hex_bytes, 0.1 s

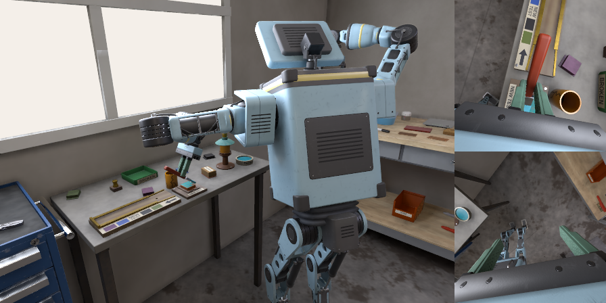R 526 169 1506, 0 100 0, 97 0 26, 110. L -204 483 1096, -35 87 -35, -71 0 71, 17. Base. Camera 584, -1 34 94, 100 3 0

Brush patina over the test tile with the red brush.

8008008008008008000007EC801815800800800EDB800800800
